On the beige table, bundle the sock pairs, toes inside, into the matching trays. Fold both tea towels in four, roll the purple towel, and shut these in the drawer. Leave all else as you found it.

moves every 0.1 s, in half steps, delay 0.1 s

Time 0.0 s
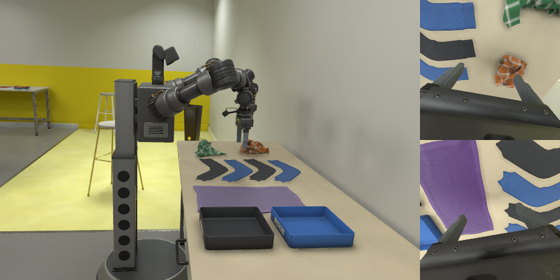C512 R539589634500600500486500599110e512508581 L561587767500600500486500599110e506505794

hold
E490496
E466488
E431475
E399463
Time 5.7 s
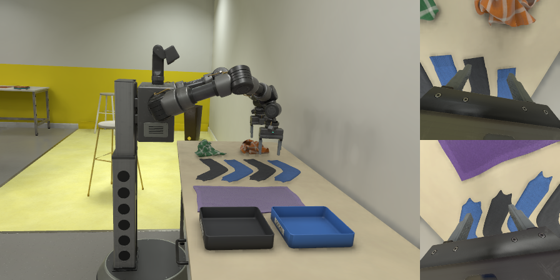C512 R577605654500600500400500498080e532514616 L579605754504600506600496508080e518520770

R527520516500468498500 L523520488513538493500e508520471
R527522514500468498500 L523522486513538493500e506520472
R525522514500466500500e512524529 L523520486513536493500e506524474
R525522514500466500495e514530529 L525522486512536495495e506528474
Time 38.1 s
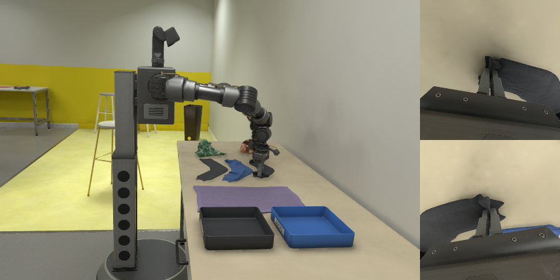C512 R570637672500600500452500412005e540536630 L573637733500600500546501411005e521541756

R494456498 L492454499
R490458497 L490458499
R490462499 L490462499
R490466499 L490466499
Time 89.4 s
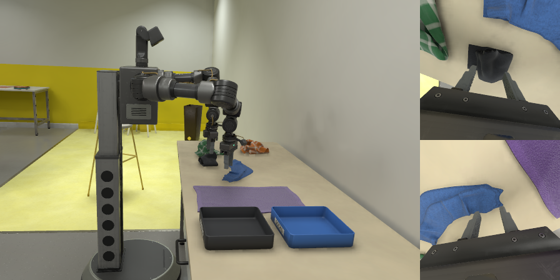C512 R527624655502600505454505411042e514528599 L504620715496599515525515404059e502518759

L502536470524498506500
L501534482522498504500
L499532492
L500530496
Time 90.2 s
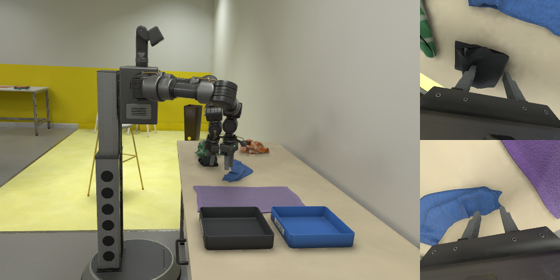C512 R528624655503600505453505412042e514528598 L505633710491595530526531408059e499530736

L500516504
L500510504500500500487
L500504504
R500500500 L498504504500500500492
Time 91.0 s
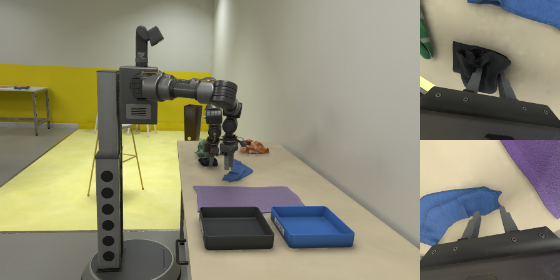C512 R528624654503600505453506412042e514528598 L504636711491595530526531409034e499533736

L500504504
L500506502500500500494
L500506502
L498508502498500500494
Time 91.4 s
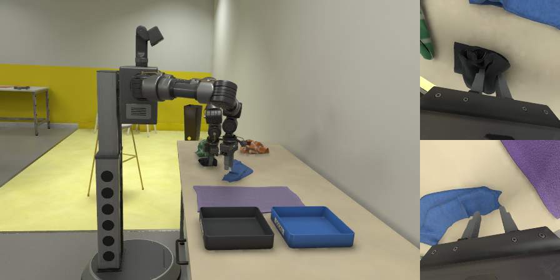C512 R527624655503600505453506412042e514528598 L504636712491595531526532409023e499533737

L498508504
L498508504498500500491
L500508502498500500491
L500508502498500500495
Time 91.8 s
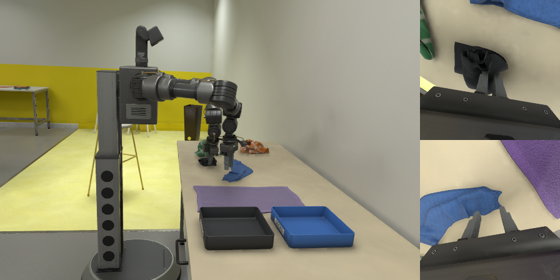C512 R527624655503600505453506412042e514528598 L504636712492595530526531409010e499533738

L500508502498500500495
hold
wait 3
R502500504
hold
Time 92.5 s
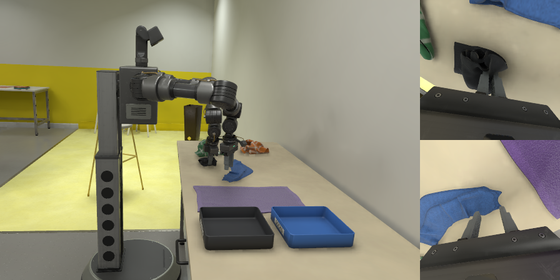C512 R527624654503600505453506412042e514528598 L504636712492595530526531409007e499533738

hold
R502500500
hold
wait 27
L500500506488498497500
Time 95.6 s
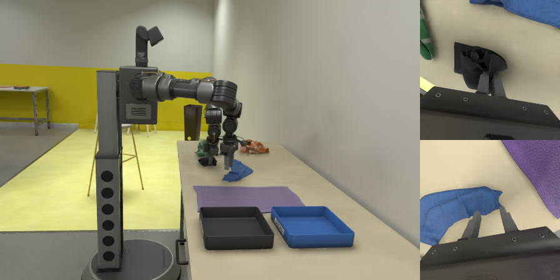C512 R528624655503600505453506412042e514528598 L504636712492595530526531409007e499533738

L497490508476498494500
L497482510471496492500
L497478512469496491500
L497476512469496491500
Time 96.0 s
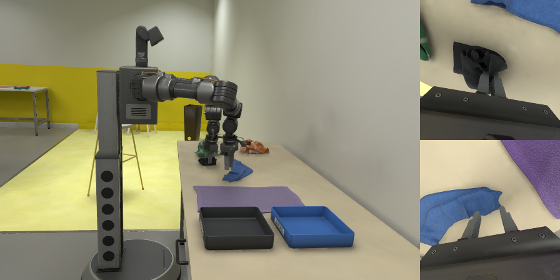C512 R528624655503600505453506412042e514528598 L504634713495598519528520406007e501530748

L495476512469496491500
L493480513471496492500
L492480519473496492500e493492594
L490480525475496492500e489492593
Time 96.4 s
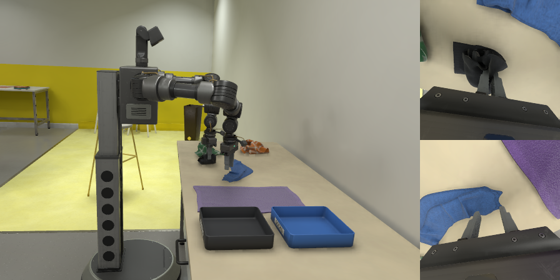C512 R528624655503600505453506412042e514528598 L503630715500600499531499405007e502527767

L490478527475496490500e485494593
L488480529475496490500
L488482529475496492500
L486488529475496492500
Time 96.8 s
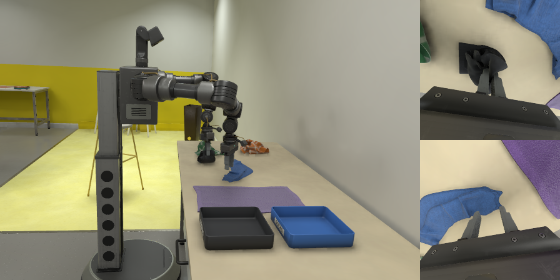C512 R528624655503600505453506412042e514528598 L501626720507598483533481407007e499526785

L488492529475496492500
L488498527477498492500
L488500527477498492500
L488504525479498492500
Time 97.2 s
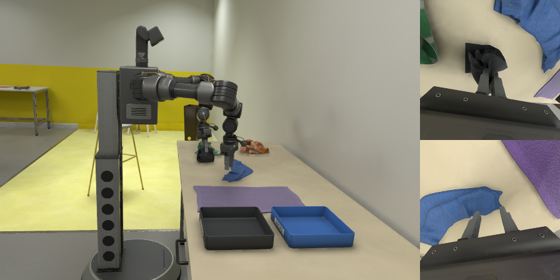C512 R528624655503600505453506412042e514528598 L498624726513594467533465412007e492531804

L490510525479498492500
L490514521479498492500
L490516523477498490500
L488520523477498490500
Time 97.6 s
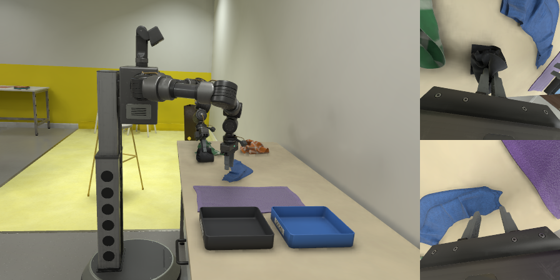C512 R528624655503600505453506412042e514528598 L496626731518587455532451419007e482539819

L490524523477498490500
L490528521477498492500
L492528521479498492508
L493518515486498495500
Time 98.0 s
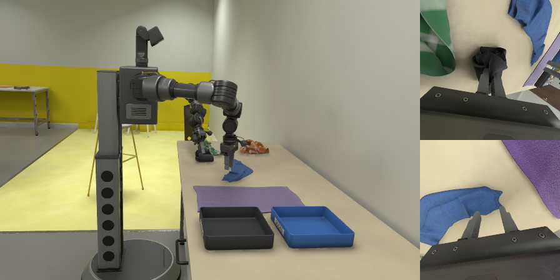C512 R528624655503600505453506412042e514528598 L494630735524579443530438427007e468549832

L497506508494498498523
L500496500
L500494500500500500504
L498484506506500502500
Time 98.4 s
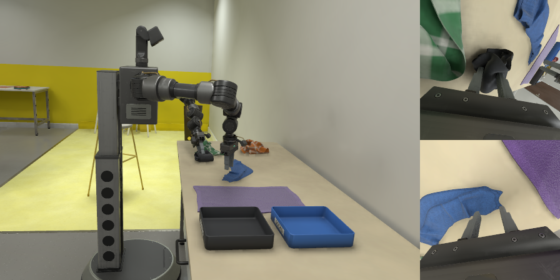C512 R528624655503600505453506412042e514528598 L494632737526574438529433432030e462552835

L493478511512500505504e520462496
L493472515516500505500
L495472518518500505503
L495472518517500507500
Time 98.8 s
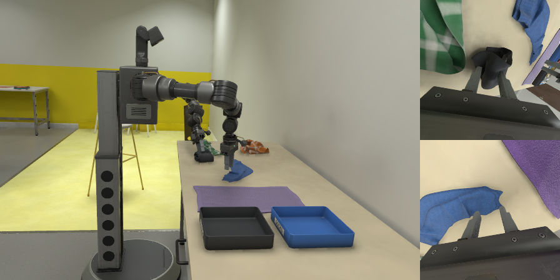C512 R528624655503600505453505412042e514528598 L493628739524578443531438428037e464547835

L497474518517500507503
L494476520517502507500
L496476522519504508503
L498476522521504510500
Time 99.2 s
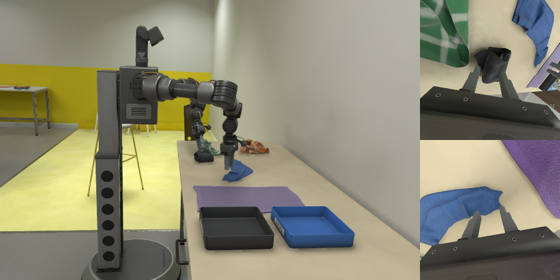C512 R528624655503600505453505412042e514528598 L492623743521585452533448421043e469538833

L500476524523504510503
L502476524523504508500
L502476526523504508500
L502476528523502508500
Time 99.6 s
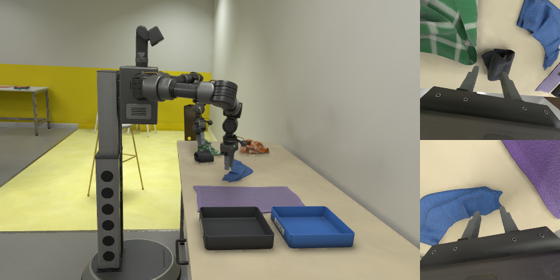C512 R528624655503600505453506412042e514528598 L492618747514593465533462414049e475527828

L504476530523502510505
L506476531523504510500e523446466
L508478531523504508503e521448466
L508478531521504508500e517452465
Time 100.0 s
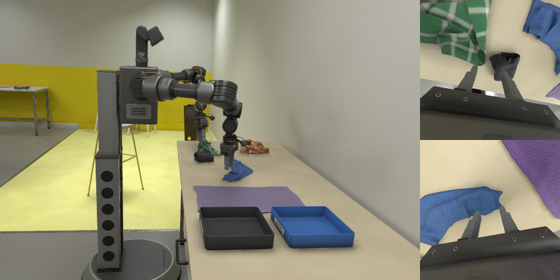C512 R528624655503600505453505412042e514528598 L492614753508597479534478408054e480517821

L507478533521504508503e515458467
L509476533523504510500
L510480531521504508500
L508488521514502505500
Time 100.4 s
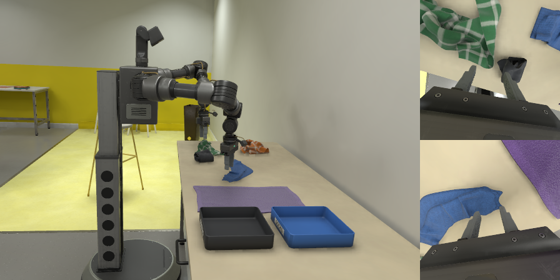C512 R528624655503600505453506412042e514528598 L494609759502600494532493405060e483508815

L503496510
hold
hold
hold
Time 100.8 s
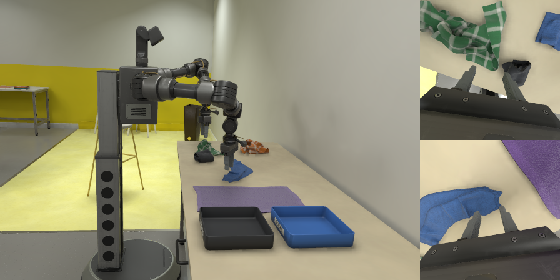C512 R528624655503600505453506412042e514528598 L495608762500600500531500405060e484506813

R504522502
R506542504502500500500
R506552506
R506544506502500498500
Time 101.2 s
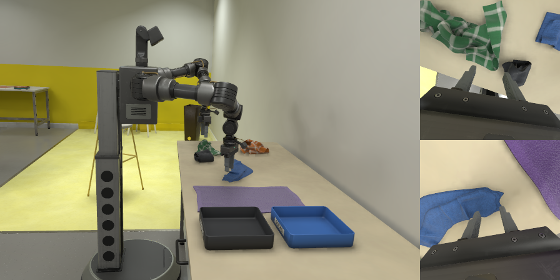C512 R528628655503600505453506412042e514531599 L495608762500600500531500405060e484506813

R504534504
R500528502
R498524500
R500520498
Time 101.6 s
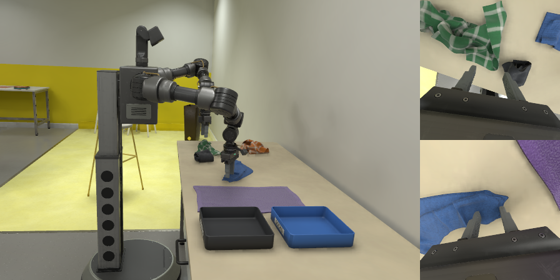C512 R529635656504600506453507412042e514536600 L495608762500600500531500405060e484506813

R502514500
R500510500500500500493
R500506502
R500504504502500500495
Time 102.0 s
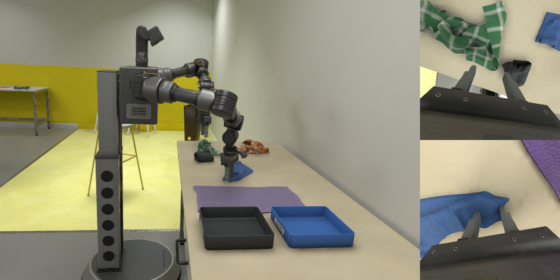C512 R529638656504600506453507412037e514539601 L495608762500600500531500405060e484506813

R502504504
R502504504500500500495
R504504504
R502502506500500500495
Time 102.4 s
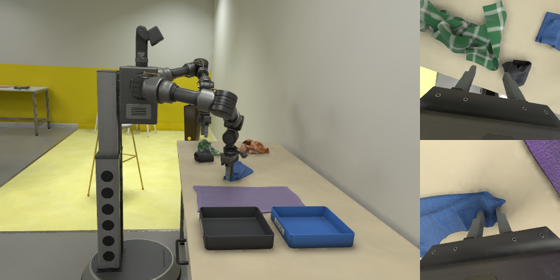C512 R529638657504600506453507412027e514539601 L495608762500600500531500405060e484506813

R504502506
R502504506500500500496
R504502504
R502502504500500500495
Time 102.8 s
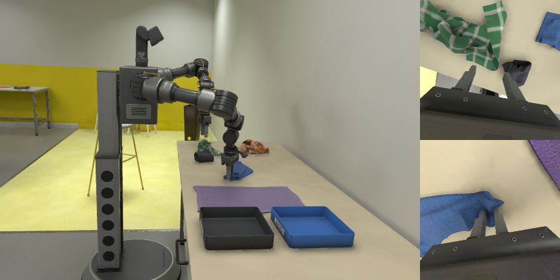C512 R530638658504600506453507412018e515539602 L495608762500600500531500405060e484506813

R504502506
R504502506500500500493
R504502506500500500493
R504502506
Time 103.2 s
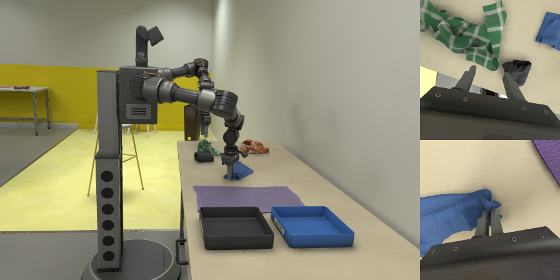C512 R531638659504600506453507412005e515539603 L495608762500600500531500405060e484506813

hold
hold
hold
hold
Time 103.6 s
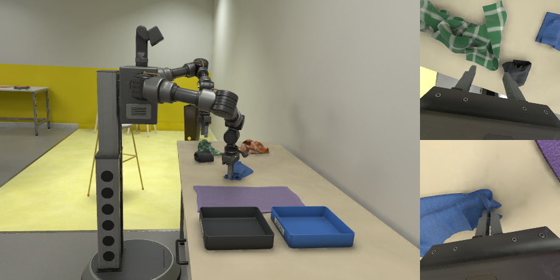C512 R531638660504600506453507412005e515539604 L495608762500600500531500405060e484506813

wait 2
R500496500494500504500
R500490500487500509500
R502486504481500511500
R504482506481500511500
R503480508481500509500
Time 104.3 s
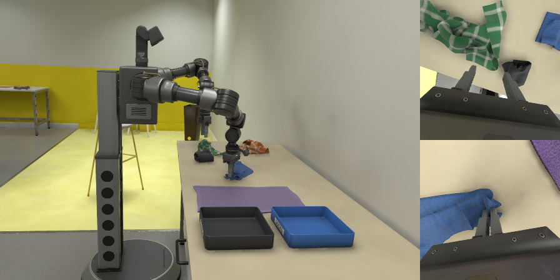C512 R531637660499600499453499412005e517537610 L495608762500600500531500405060e484506813

R503480508481500511500e513476565
R503484510477500512500e513476585
R509482515475500514500e510470601
R511482519473500514500e505470615
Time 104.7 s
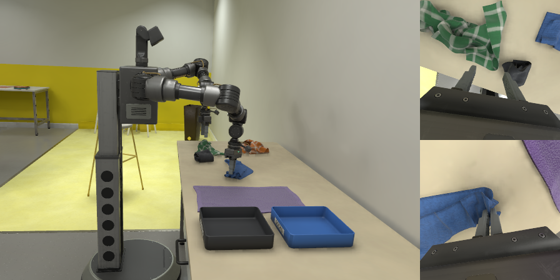C512 R532633661493599486454484413005e520533623 L495608762500600500531500405060e484506813

R512480521475500512500e499474612
R507486515481500509500
hold
hold
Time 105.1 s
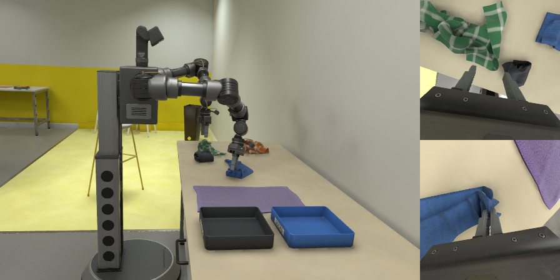C512 R534630665485594470456467417005e520529643 L495608762500600499531499405060e484506813

hold
hold
hold
hold
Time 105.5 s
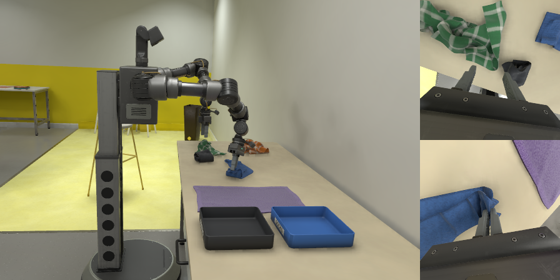C512 R534630665484594470456466417005e520529644 L495608762500600500531500405060e484506813

R498500502
R498500500
hold
hold
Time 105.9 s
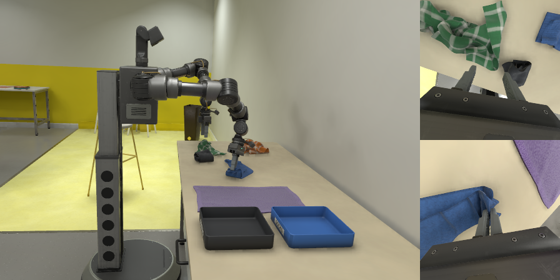C512 R534630665484594470456466417005e520529644 L495608762500600500531500405060e484506813

hold
R507500511498500502500
R514500521496500502500
R518500529494500504500
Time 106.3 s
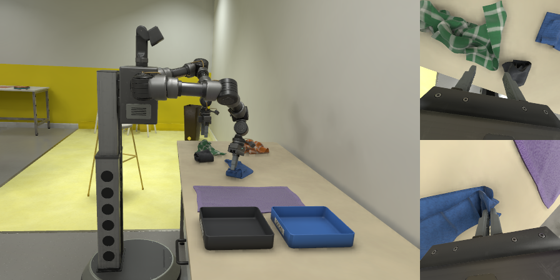C512 R534630666483594469456465417005e519529645 L495608762500600500531500405060e484506813

R518498529494500504500
R518500526494500504500
R516500521494500502500
R513504519494500502500
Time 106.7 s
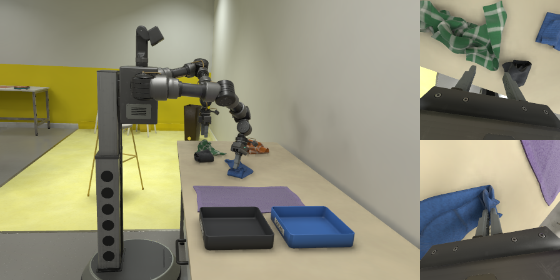C512 R538630671481592465457460419005e517532656 L495608762500600500531500405060e484506813

R513506519496500502500
R513512517
R511514517498500502500
R507520513496500502500
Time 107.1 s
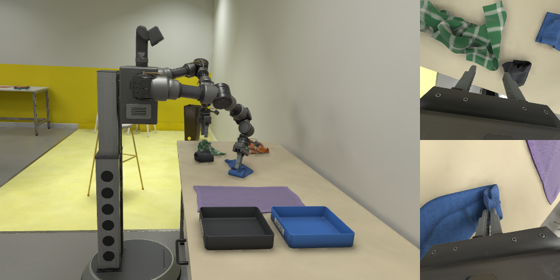C512 R540632675480591463457458420005e514536666 L495608762500600500531500405060e484506813

R507518513498500502508
R505510508e486514527
R504500504500500500517e497494510
R502494500
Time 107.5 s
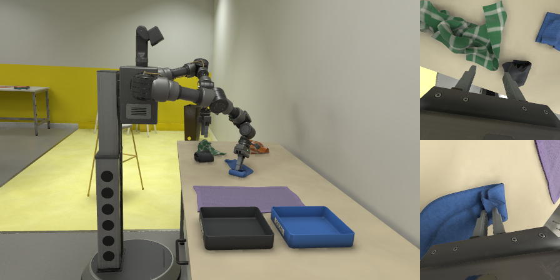C512 R542634677479590462458456421019e509543674 L495608762500600500531500405060e484506813

R500494500500500498503
R500488500506500496500
R504480504513500493500
R506474506517500491500
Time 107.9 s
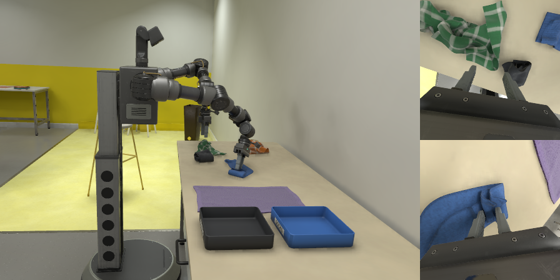C512 R542632677480591464457459420025e511539672 L495608762500600499531499405060e484506813

R505474508519500489505
R503478508519500489500
R504482506519500489504
R502486504519500491500
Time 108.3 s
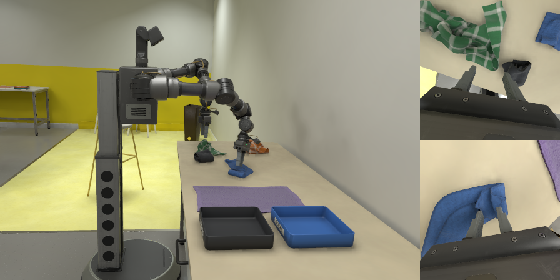C512 R543628679487596475455472415034e517530658 L495608762500600500531500405060e484506813

R500486500519500491504e516488425
R498486496519500491500e512486425
R495488492517500491504e510488427
R493490487517500491500e506488426
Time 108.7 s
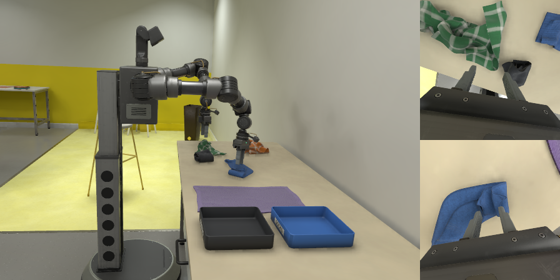C512 R543625679493599487454485413042e519526645 L495608762500600500531500405060e484506813

R491490485517500491504e504488422
R489490481519500489500
R488492477519500489504
R486494475519500491500
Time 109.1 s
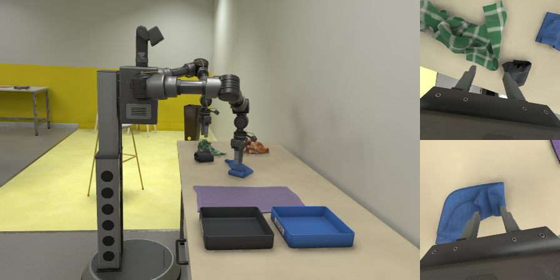C512 R541623676500600498453499412050e520524630 L495608762500600499531499405060e484506813

R486496475517500493500
R489498483510500495500
hold
hold
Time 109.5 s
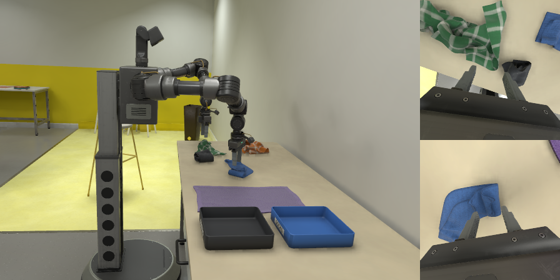C512 R539623672505600508453509412050e519524616 L495608762500600500531500405060e484506813

R500500500
hold
R498504496504500498500
R497512490513500493500
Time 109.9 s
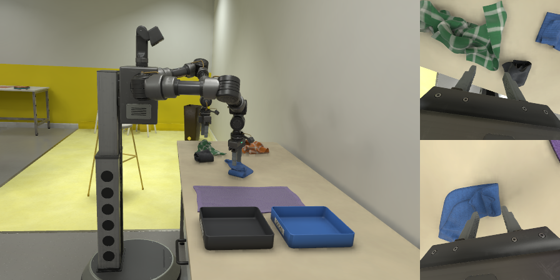C512 R539623672505600508453509412050e519524615 L495608762500600500531500405060e484506813

R497518488519500489497
R497520486521500490500
R497520490521500490500
R497520492523500488497
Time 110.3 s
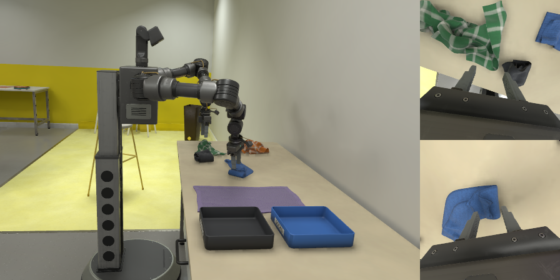C512 R538626669511598520454522414047e516528606 L495608762500600500531500405060e484506813

R498518496523500488497
R500518498523500488500
R502518500517500491500
R500520500508500495500
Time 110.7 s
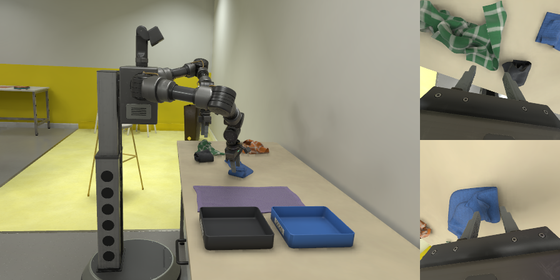C512 R538630669518592534457538418044e512534594 L495608762500600500531500405060e484506813

R500518502
R500518504
R502518504
R502520504
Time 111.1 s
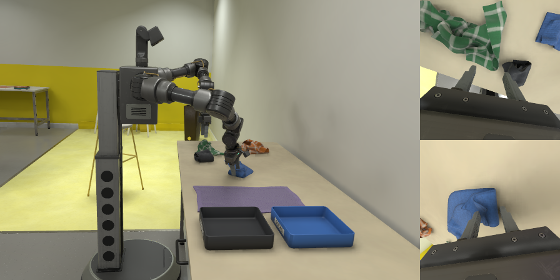C512 R538633669519591536457541419044e511538592 L495608762500600500531500405060e484506813

R502516502
hold
hold
hold
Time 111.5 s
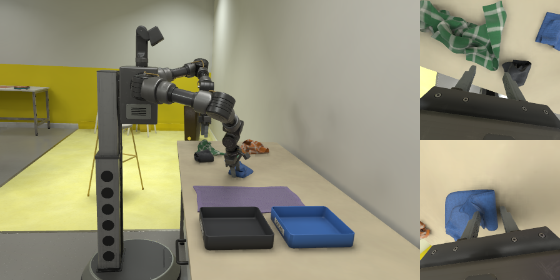C512 R539636670519591535457540419044e511540593 L495608762500600500531500405060e484506813

R500500502502500500495
hold
R500502500
hold
hold
